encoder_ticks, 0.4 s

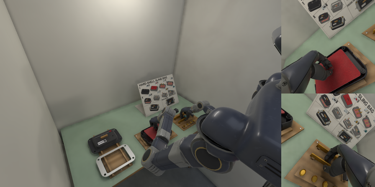R joints 54 12 -43 83 16 -55 -13, 510 -300 832, 0 0 -100, 100 -1 0, 17, tips 15 31 124, 24 63 125, 6 62 125, -10 40 66, -21 39 60. L joints 11 37 -66 77 9 -75 55, 512 1 877, -11 0 -99, -99 1 11, 1, tips 16 -38 124, 24 -55 125, 7 -55 125, -10 -43 56, -22 -42 51. Torso joints 686. Base. Camera 4 522 1623, 69 -49 -53, -57 -82 3
2664,2190,1553,2991,2235,1417,1900,17,15,31,124,24,63,125,6,62,125,-10,40,66,-21,39,60,2172,2470,1292,2928,2148,1195,2674,1,16,-38,124,24,-55,125,7,-55,125,-10,-43,56,-22,-42,51,686,0,0,2048

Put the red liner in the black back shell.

2663,2189,1554,2986,2236,1424,1898,16,15,31,124,24,63,125,6,62,125,-10,40,66,-21,39,60,2147,2489,1316,2872,2199,1198,2651,0,16,-53,119,22,-48,123,6,-47,122,-10,-43,56,-21,-41,52,686,0,0,2048
